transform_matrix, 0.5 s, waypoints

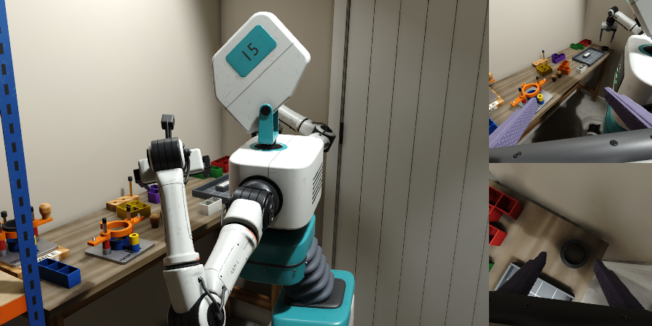R 258 -760 944, 2 -34 -94, -100 -8 0, 91. L 236 232 1148, 32 -83 -46, -89 -43 16, 128. Base. Camera -239 1263 1515, 27 -92 -28, -96 -29 0
right matrix: 0.075 -0.997 0.024 0.258 -0.939 -0.079 -0.335 -0.760 0.336 0.003 -0.942 0.944; gripper: 0.091
left matrix: 0.334 -0.888 0.315 0.236 -0.356 -0.429 -0.830 0.232 0.873 0.165 -0.460 1.148; gripper: 0.128
base: 0.000 0.000 0.000

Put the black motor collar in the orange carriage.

right matrix: 0.003 -1.000 0.001 0.249 -0.936 -0.004 -0.352 -0.791 0.352 0.000 -0.936 0.892
left matrix: 0.334 -0.888 0.315 0.237 -0.357 -0.429 -0.830 0.231 0.872 0.165 -0.461 1.148
